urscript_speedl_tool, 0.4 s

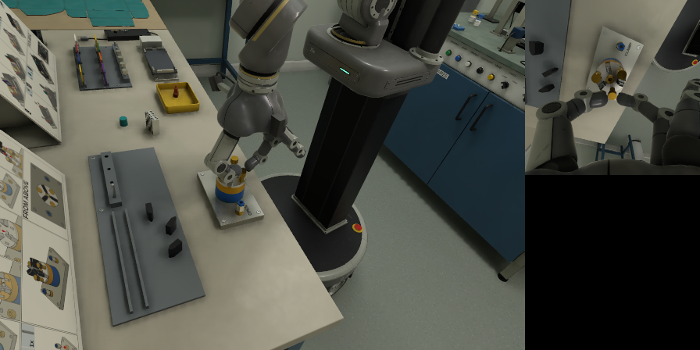R 29 419 471, 0 100 0, 73 0 68, 13, tips 0 -19 158, 30 122 159, 0 17 160, -30 125 157. Base. Camera 1357, 11 66 74, 99 -16 0

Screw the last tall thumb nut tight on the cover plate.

speedl(in_tool([0.000, 0.000, 0.000, 0.00, 0.00, 0.10]), a=5)
rq_move(245)
set_thumb([0.000, 0.013, 0.000])
set_index([0.000, -0.004, 0.004])
set_middle([0.000, -0.013, 0.000])
set_ring([0.000, 0.000, 0.000])
set_base([0.000, 0.000, 0.000])
